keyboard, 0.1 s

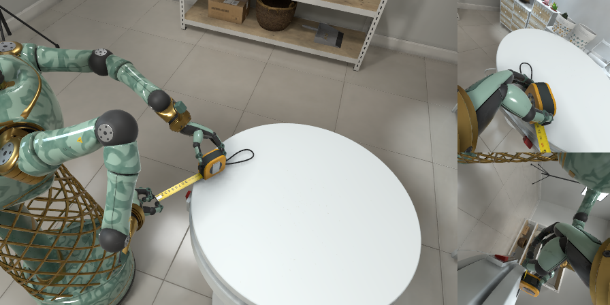R -133 725 470, 66 55 51, -61 0 79, 6, tips 15 26 91, 16 52 92, 6 37 53. L -3 688 575, 34 47 -82, -76 -38 -53, 62, tips 15 -2 105, 19 -74 106, 5 -79 105. Camera 847, 4 75 66, 100 -6 0

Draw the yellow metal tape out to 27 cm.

R> a14 s11 x6 L> x15
